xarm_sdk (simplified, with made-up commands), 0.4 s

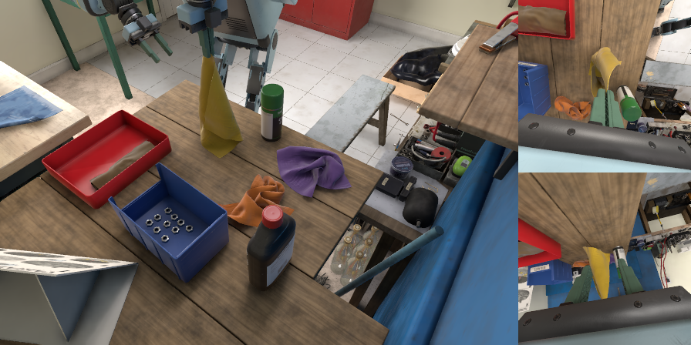R 447 -11 171, 20 76 -62, -97 25 0, 43. L 566 236 299, 0 0 -100, -93 36 0, 2. Base. Camera 1253 669 750, -60 -26 -75, -39 92 -1
right.set_servo_cartesian([446.7, -10.6, 170.8, 180.0, 51.7, -104.7])
right.set_gripper_position(334)
left.set_servo_cartesian([565.6, 236.1, 298.6, -180.0, 0.0, -110.8])
left.set_gripper_position(15)
base.move(0.0, 0.0, 0.0)

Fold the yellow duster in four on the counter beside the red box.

right.set_servo_cartesian([447.0, -10.5, 170.5, 180.0, 51.7, -104.7])
left.set_servo_cartesian([524.1, 194.1, 327.6, -180.1, -0.1, -105.9])
left.set_gripper_position(5)
base.move(0.1, -0.2, 0.0)
